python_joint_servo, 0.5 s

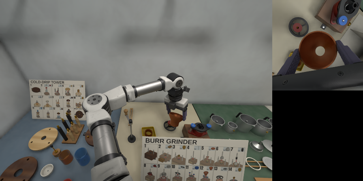R joints -33 91 87 99 79 83 -24, 724 -194 970, -7 -22 -97, -65 -73 21, 83. Torso joints 677. Base. Camera 257 5 1483, 80 5 -60, 6 -100 0
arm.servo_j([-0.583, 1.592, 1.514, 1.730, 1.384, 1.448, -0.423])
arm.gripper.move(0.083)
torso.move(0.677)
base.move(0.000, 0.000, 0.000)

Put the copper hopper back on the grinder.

arm.servo_j([-0.632, 1.555, 1.429, 1.825, 1.415, 1.364, -0.147])
arm.gripper.move(0.073)
